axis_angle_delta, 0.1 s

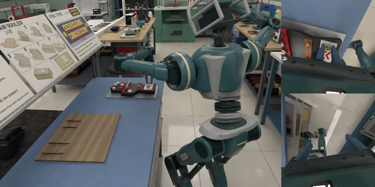R 312 -310 321, 0 0 -100, 0 -100 0, 110. L 479 141 56, 0 1 -100, -56 -83 -1, 21. Base. Camera -787 800 646, 82 -38 -43, -44 -90 -5

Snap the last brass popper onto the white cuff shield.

left position: 0.1 0.0 0.6; gripper: 3.0
base: 0.0 0.0 0.0
